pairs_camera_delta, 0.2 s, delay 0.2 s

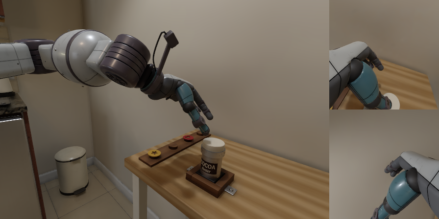R 323 -204 206, 14 -36 92, 98 17 -8, 119, tips 21 -14 152, 30 130 154, 6 130 155. L 114 27 433, 67 75 -2, -28 23 -93, 53, tips 11 -7 153, 21 -106 155, 9 -54 93. Base. Camera 1139, 3 -97 -24

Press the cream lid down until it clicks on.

R: position x=-2 y=+0 z=+0 rotation rx=+0.0 ry=+0.1 rz=+0.0 thumb thumb_x=+0 thumb_y=+0 thumb_z=+0 middle middle_x=+0 middle_y=+0 middle_z=+0 | L: position x=-60 y=-53 z=+4 rotation rx=+0.4 ry=+0.5 rz=-2.8 grip=+1 thumb thumb_x=+9 thumb_y=+0 thumb_z=+1 index index_x=+0 index_y=-2 index_z=+0 middle middle_x=+0 middle_y=+0 middle_z=+0 | base forward=+0 left=+0 turn_left=+0.0
